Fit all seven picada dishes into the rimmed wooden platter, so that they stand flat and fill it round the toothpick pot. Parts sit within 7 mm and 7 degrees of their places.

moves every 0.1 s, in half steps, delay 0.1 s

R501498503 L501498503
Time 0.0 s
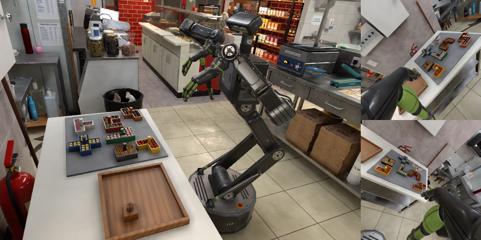C527 R528592571500600500401500488096t515488623i521606624m504606625r487607622l472604602e517542642 L526592485501600501599499513096t515512623i521394624m504394625r487393622l472396602e600588451

hold
Ri501500500r500489501l500498501
Ri502500500m501500500r500458494l502476507
Ri502500500m502500500r502437467l506446496
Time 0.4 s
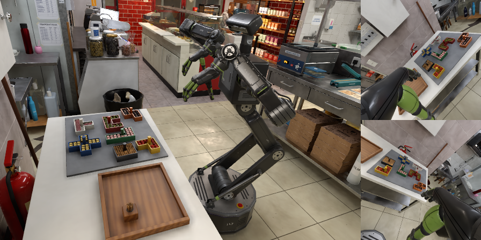C527 R528592571500600500401500488096t515488623i522605624m504606625r487599622l472602603e517542642 L526593485501600501599499513096t515512623i521394624m504394625r487393622l472396602e600588451

Rm502500500r503450448l507439468
Rl505462455
Rl501489465
Rl500500486
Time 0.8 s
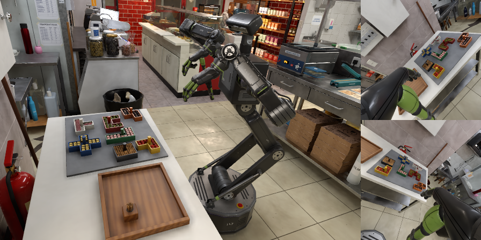C527 R528592571500600500401500488096t515488623i523606624m506606625r490540572l479537570e517542642 L526593485501600501599499513096t515512623i521394624m504394625r487393622l472396602e600588451

Rr500501495l501500495
Rl501501497 B502502502
Rr500500498l501500498 B506508509
Rr500500499l500501499 B511516518
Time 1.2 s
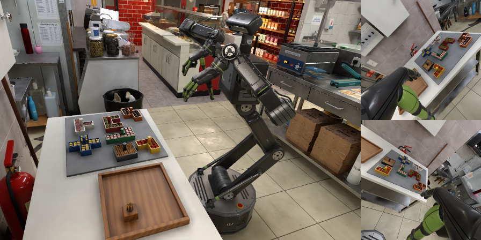C527 R527592571500600500401499487096t515488623i523606624m506606625r490540567l479538561e517542642 L526592484501600501599499513096t515512623i521394624m504394625r487393622l472396602e600588451

R498500495 B517524527
B522532535
B526540543
B530545550
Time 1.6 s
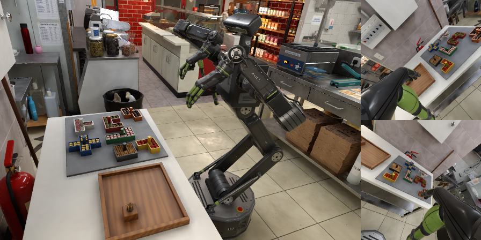C527 R523592552500600499402499478096t515488623i523606624m506606625r490540566l479539560e507542625 L529592466501600501598499522096t515512623i521394624m504394625r487393622l472396602e604588441

B533550555
B535554559
B536557562
B537558564
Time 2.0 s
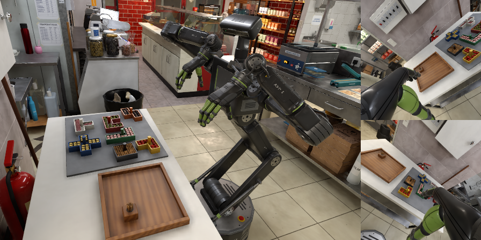C527 R519592516500600500407500462096t515488623i523606624m506606625r490540566l479539560e492542587 L539592432501600501593499538096t515512623i521394624m504394625r487393622l472396602e617588420

B538558564
L503496504 B537557563
B535555560
B534552557
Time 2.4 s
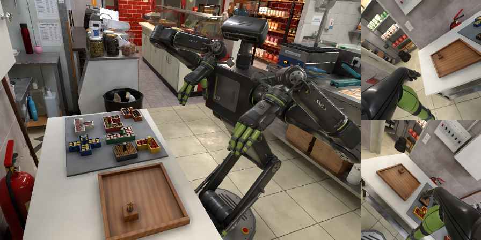C527 R522592474500600500416500446096t515488623i523606624m506606625r490540566l479539560e482542539 L557593395500600501584499555096t515512623i521394624m504394625r487393622l472396602e636588400

B531547551
B527541545
B523534538
B519527530
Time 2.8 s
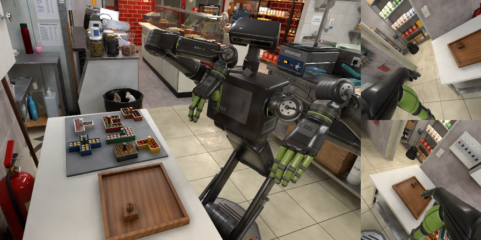C527 R530592442500600500425500434096t515488623i523606624m506606625r490540566l479539560e481542500 L577593370500600501575499566096t515512623i521394624m504394625r487393622l472396602e655587385

B513519522
B507511512
hold
hold
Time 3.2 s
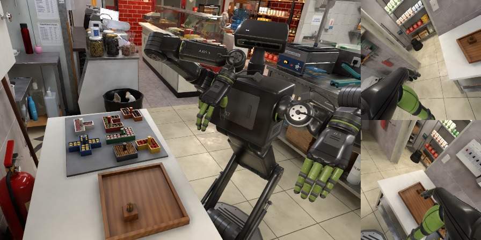C527 R534592431500600500429500430096t515488623i523606624m506606625r490540566l479539560e482542482 L585593361500600501571499571096t515512623i521394624m504394625r487393622l472396602e664587380

hold
hold
hold
hold
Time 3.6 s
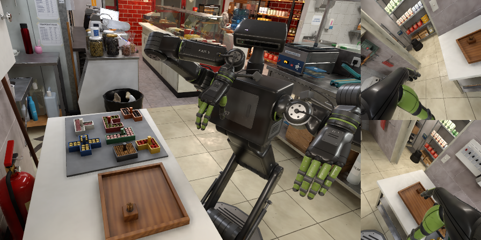C527 R534592432500600499429500430096t515488623i523606624m506606625r490540566l479539560e482542482 L585592362500600501571499570096t515512623i521394624m504394625r487393622l472396602e664587380

hold
hold
hold
hold
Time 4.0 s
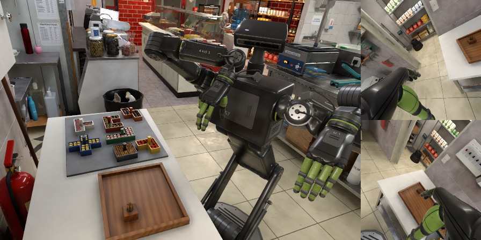C527 R534592432500600500429500430096t515488623i523606624m506606625r490540566l479539560e482542482 L585592362500600501571499570096t515512623i521394624m504394625r487393622l472396602e664587380

hold
R499500502
R495500504504498502500
R489500508508494502500
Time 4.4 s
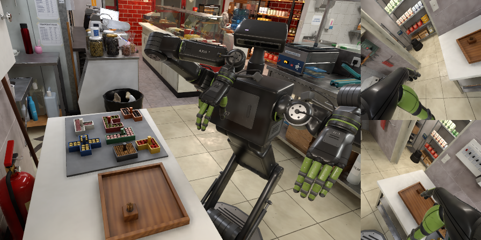C527 R534592432500600500429500430096t515488623i523606624m506606625r490540566l479539560e482542482 L585592362500600501571499570096t515512623i521394624m504394625r487393622l472396602e664587380

R484502509510492503500
R480504512512490502500
R476504514514488503500
R471504516517486502500e485506519
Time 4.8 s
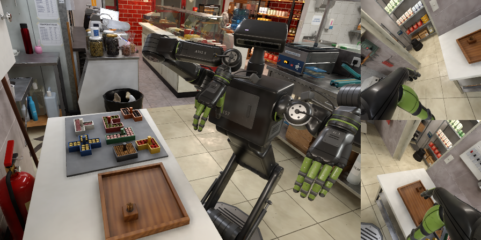C527 R530593434498600508434505425096t515488623i523606624m506606625r490540566l479539560e480543483 L585592362500600501571499570096t515512623i521394624m504394625r487393622l472396602e664587380

R467506518521482503500
R465506522523480504500
R462508523524478502500e479516522
R459508525525474500500e477516529
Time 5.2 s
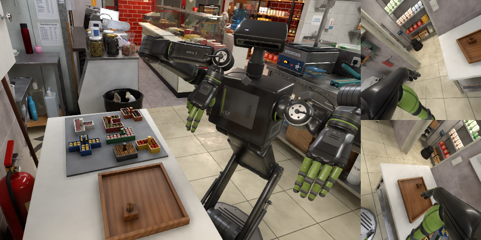C527 R523594438493597523444515419096t515488623i523606624m506606625r490540566l479539560e475546488 L585592362500600501571499570096t515512623i521394624m504394625r487393622l472396602e664587380

R456510531528472499500e475518532
R452512533529470498500e475522534
R451512535530466496500e474524536
R450512537529462493500e474524538
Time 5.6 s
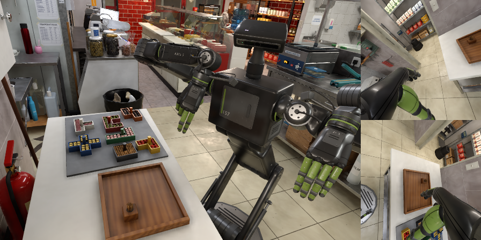C527 R513597445487590541462534414096t515488623i523606624m506606625r490540566l479539560e470550495 L585592362500600501571499570096t515512623i521394624m504394625r487393622l472396602e664587380

R449514538528460490500e475526541
R449514543527458488500e477528542
R448516545527456485500e478532545
R448516545524454481500e481530547
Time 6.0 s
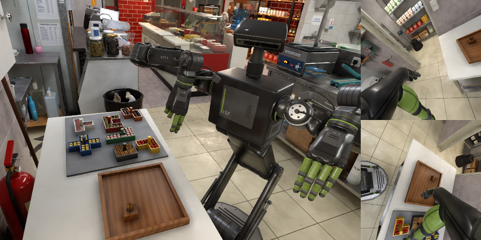C527 R502600453480582554492554416096t515488623i523606624m506606625r490540566l479539560e465556504 L585592362500600501571499570096t515512623i521394624m504394625r487393622l472396602e664588380

R450518546522454480500e483530548
R452518546519452478500e486528550
R454522546516452475500e488530551
R456524547511452472500e491530554
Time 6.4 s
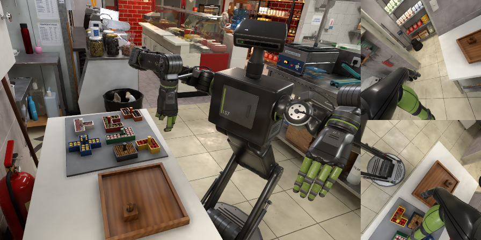C527 R491604463472576558529564429096t515488623i523606624m506606625r490540566l479539560e461563514 L585592362500600501571499570096t515512623i521394624m504394625r487393622l472396602e664588380

R458524548506452472500e493530553
R459526546505452471500e496528553
R464526544500452470500e499528552
R467526543496454470500e502528551
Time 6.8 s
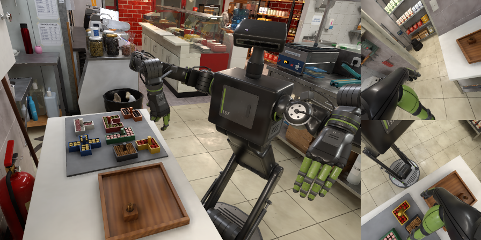C527 R482610472470580552564557449096t515488623i523606624m506606625r490540566l479539560e459569526 L584592362500600501571499570096t515512623i521394624m504394625r487393622l472396602e664588380

R470526543494458469500e504526548
R475528541491460470500e506522551
R479526539488462473500e508520548
R482526538487464474500e509522546
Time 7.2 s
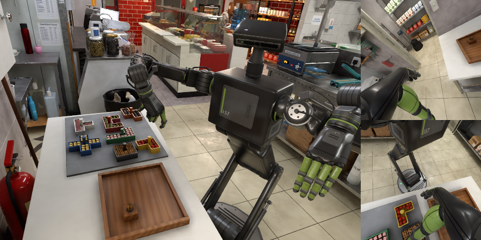C527 R476616480474589538587538470096t515488623i523606624m506606625r490540566l479539560e460575537 L584592362500600501571499570096t515512623i521394624m504394625r487393622l472396602e664588380

R483524534485468473500e510518540
R487522532484470475500e511516538
R490520531482474479500e512516536
R492518527483476481500e511514534
